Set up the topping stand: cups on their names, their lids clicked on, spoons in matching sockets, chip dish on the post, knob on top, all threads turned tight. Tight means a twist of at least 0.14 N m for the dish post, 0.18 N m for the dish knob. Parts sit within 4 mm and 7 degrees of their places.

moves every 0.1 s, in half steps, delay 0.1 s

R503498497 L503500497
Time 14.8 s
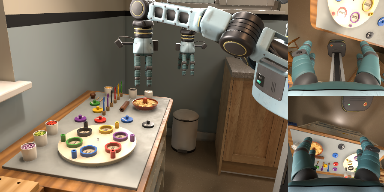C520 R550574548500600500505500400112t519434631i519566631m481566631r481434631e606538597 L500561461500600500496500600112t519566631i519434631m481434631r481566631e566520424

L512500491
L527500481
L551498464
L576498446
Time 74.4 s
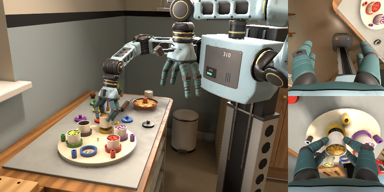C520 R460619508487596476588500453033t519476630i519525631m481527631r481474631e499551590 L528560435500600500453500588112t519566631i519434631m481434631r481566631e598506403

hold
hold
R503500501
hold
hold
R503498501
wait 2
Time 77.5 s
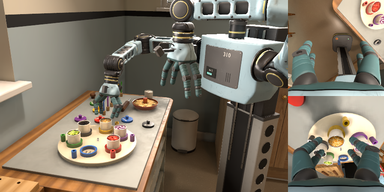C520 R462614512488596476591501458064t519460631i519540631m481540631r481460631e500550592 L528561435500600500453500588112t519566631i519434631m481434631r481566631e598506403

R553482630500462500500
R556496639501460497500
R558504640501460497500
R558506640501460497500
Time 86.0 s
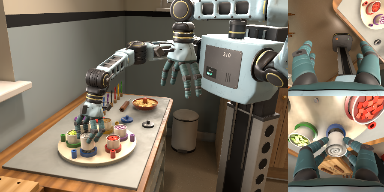C520 R451619462483596479579500439033t519476630i519525631m481526631r481474631e493553542 L529560435500600500453500588112t519566631i519434631m481434631r481566631e598506403

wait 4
R502498504
hold
hold
hold
R504502505
R505506506
R505512506
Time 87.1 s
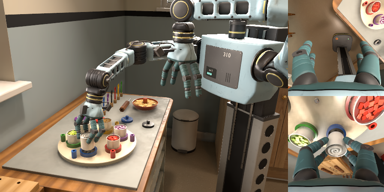C520 R451620462483596479579500439033t519476630i519525631m481526631r481474631e493553542 L529560435500600500453500588112t519566631i519434631m481434631r481566631e598506403

R504514505
R503520503
R503522501
R503522501
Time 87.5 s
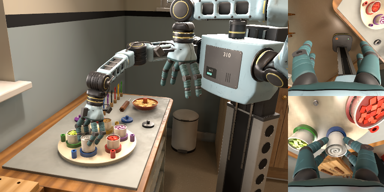C520 R451622462483596479579500439033t519476630i519525631m481526631r481474631e493554542 L529560435500600500453500588112t519566631i519434631m481434631r481566631e598506403

R503516501
R503510501
hold
hold
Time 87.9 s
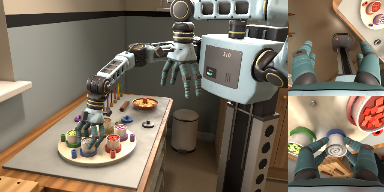C520 R451625462483596479579500439033t519476630i519525631m481526631r481474631e493556542 L528560435500600500453500588112t519566631i519434631m481434631r481566631e598506403

hold
Rt500505499i499492498m499491498r499508498
R501498502500498500500t500501500i500501500m500501500r500501500
Rt500498500i500502500m500502500r500498500
Rt500496500i500504500m500504500r500496500
R503488501t500492500i500508500m500507500r500492500
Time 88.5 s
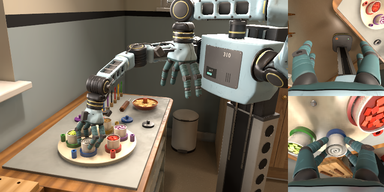C520 R451625462484596479579500439037t519474631i519527631m481528631r481472631e493556542 L529560435500600500453500588112t519566631i519434631m481434631r481566631e598506403

R503474503500498500500t500491500i500509500m500507500r500492500
R503452505500494500500t500494500i500506500m500504500r500495500
R506436513500486500500t500498500i500502500r500499500
R511434534500474500500
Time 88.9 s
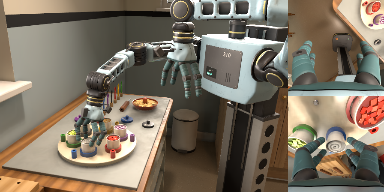C520 R451621463484596478581500441053t519466631i519534631m481534631r481465631e493555542 L529560435500600500453500588112t519566631i519434631m481434631r481566631e598506403

R519442560498462501500
R524460581498456501500
R528474593498452501500
R530490598500450500500e501492603
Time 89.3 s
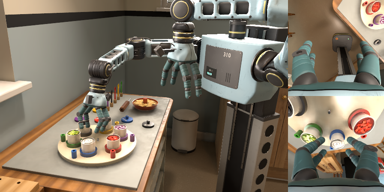C520 R454612472488596475591501458052t519466631i519534631m481534631r481466631e491550553 L529560435500600500453500588112t519566631i519434631m481434631r481566631e598506403

R533498599499450498500
R536504598499450498500
R538506597499450498500
R542506595500450500500
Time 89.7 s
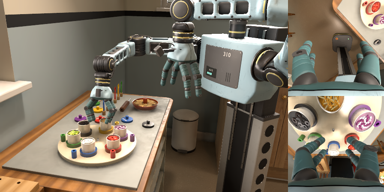C520 R459612487495596472599501485052t519466631i519534631m481534631r481466631e492550571 L528560435500600500453500588112t519566631i519434631m481434631r481566631e598506403

R547508593502450499500
R555508589501450497500
R559508585501450497500
R566508582499450498500
